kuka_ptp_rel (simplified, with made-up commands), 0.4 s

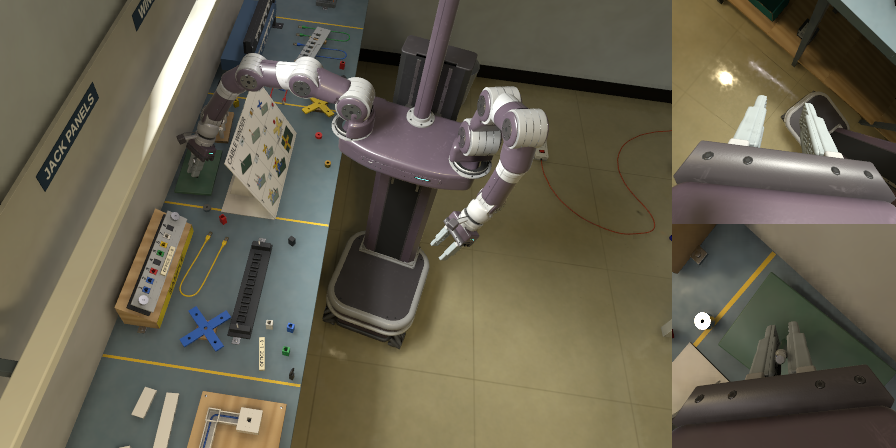R joints 83 73 12 67 68 27 61, 224 -709 59, 46 -21 -86, -42 -91 0, 14. L joints 26 14 40 133 118 33 -14, 306 183 204, 34 -36 -87, -74 -68 -1, 43. Torso joints 847. Base. Camera 1251 116 1553, -55 -15 -82, -35 94 6

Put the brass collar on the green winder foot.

R: PTP_REL {A1 0.38, A2 0.88, A3 0.57, A4 -0.56, A5 -0.34, A6 0.94, A7 -2.40}
R: GRIP(0.0)
L: PTP_REL {A1 -0.29, A2 -0.27, A3 0.13, A4 0.14, A5 0.36, A6 0.01, A7 -0.08}
